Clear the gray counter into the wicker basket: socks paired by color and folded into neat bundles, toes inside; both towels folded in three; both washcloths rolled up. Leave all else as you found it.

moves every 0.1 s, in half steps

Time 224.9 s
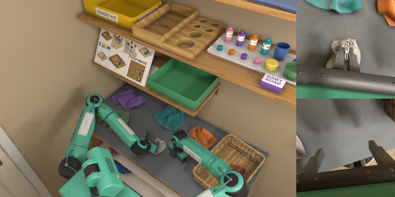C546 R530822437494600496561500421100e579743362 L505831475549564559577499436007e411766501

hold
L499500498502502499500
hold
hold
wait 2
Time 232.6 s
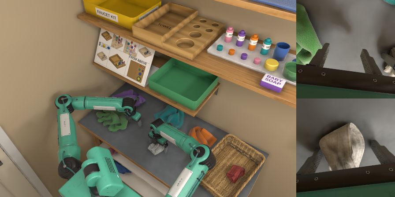C546 R505840474500600500576500435110e555755401 L469822509512598517580500439070e369763498

hold
hold
R499498496500500500460
hold
hold
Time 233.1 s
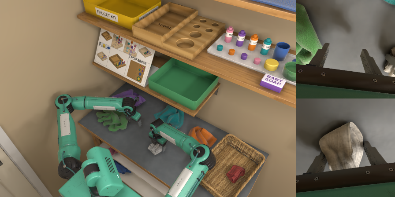C546 R505840474500600500576500435079e555755401 L469822509512598517580500439070e369763498

hold
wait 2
R500498498500500500490
R500498498500500500490
R500498498500500500490
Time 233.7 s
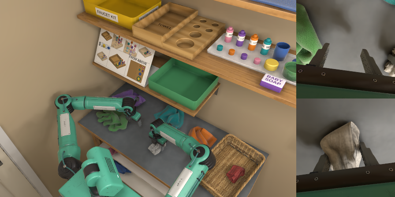C546 R505840474500600500576500435060e555755401 L469822509512598517580500439070e369763498

R500498498500500500490
R500498498502500500490
R500498498502500500495
R501498496500500500500
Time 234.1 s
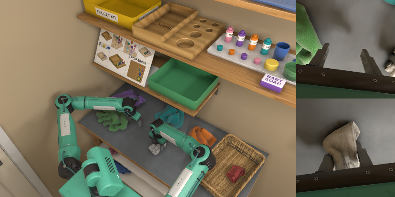C546 R505840474500600500576500435045e556755401 L469822509512598517580500439070e369763498

hold
hold
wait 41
R500498498500500500490
R500498498500500500490
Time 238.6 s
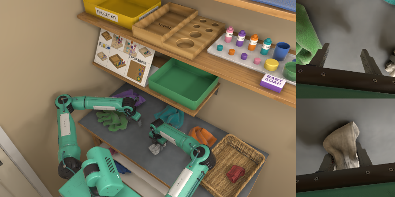C546 R505840474500600500576500435044e555755401 L469822509512598517580500439070e369763498

R500498498500500500492
hold
hold
hold
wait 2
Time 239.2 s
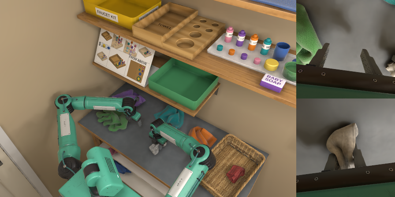C546 R505840474500600500576500435028e555755401 L469822509512598517580500439070e369763498

R500486494
R502472490
R505462487
R506460483
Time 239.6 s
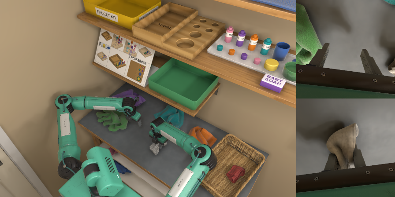C546 R506835472500600500576500435027e556753399 L469822509512598517580500439070e369763498

R509460482
R511462480
R514466477
R519468474
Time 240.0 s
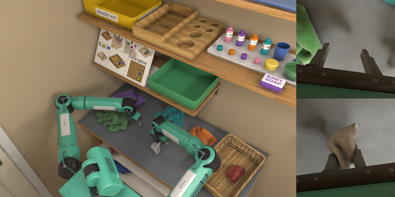C546 R507828469500600500576500435027e559748394 L469822509512598517580500439070e369763498

R522468470
R522472470e517482471
R521476472e515484473
R520482476e514490477
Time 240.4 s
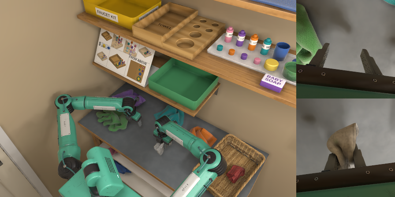C546 R513821463500600500576500435027e563744387 L469822509512598517580500439070e369763498

R511490482
hold
R500498498
hold
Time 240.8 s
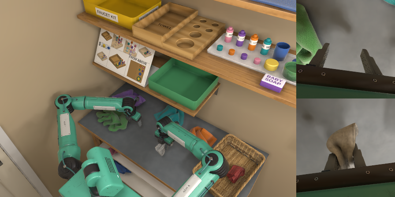C546 R514820461500600500576500435027e565743385 L469822509512598517580500439070e369763498

hold
hold
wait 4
R510492486
R521484474
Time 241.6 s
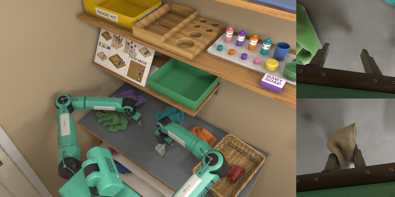C546 R515819460500600500576500435027e565743384 L469822509512598516580500439070e369763498

R530478464502502500500
R535476459
R543472453500502500500
R548472448e529490441
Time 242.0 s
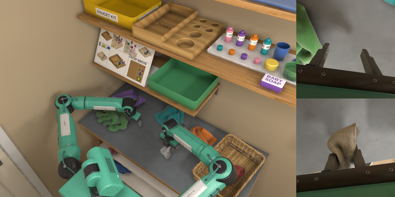C546 R523814452500600501575500434027e571741374 L469822509512598517580500439070e369763498

R550474447500502500500e528492439
R554476448e528496437
R556482448498502500500
R558484451
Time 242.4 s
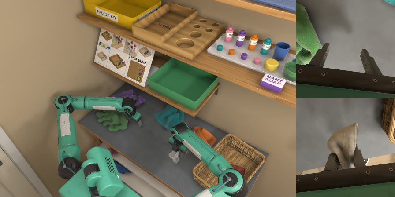C546 R535810441500600500574500433027e578740359 L469822509512598517580500439070e369763498

R558490451500502500500
R560494451500504500500e521510439
R561494453e519510441
R565494454500502500500e517514442
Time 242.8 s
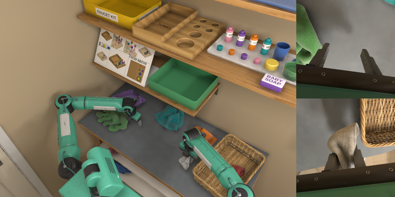C546 R548808430500600500573500432027e583742345 L469822509512598517580500439070e369763498

R565496456500502500500
R566496457500504500500
R566496457
R566498457498502500500
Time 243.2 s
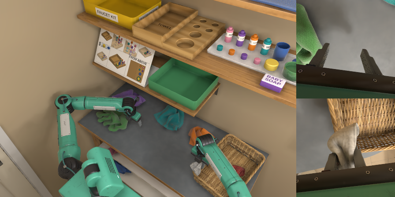C546 R563808421499600501572501430027e587747331 L469822509512598517580500439070e369763498

R566498459498502500500e505514454
R564500460500504498500e503512455
R565502461e504518458
R570510460e506524460
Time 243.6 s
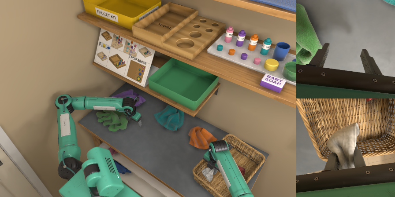C546 R578808413500600500570500429027e588750320 L469822509512598517580500439070e369763498

R571522462e505526464
R568534466
R559540471
R543544478
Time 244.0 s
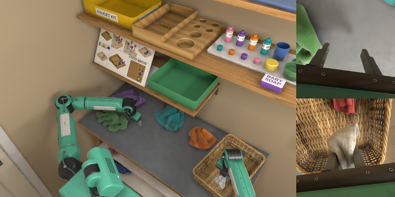C546 R591814406500600500570500429027e589757312 L469822509512598517580500439070e369763498

R522552485
R508558492
R503560495e504514507
R501558496
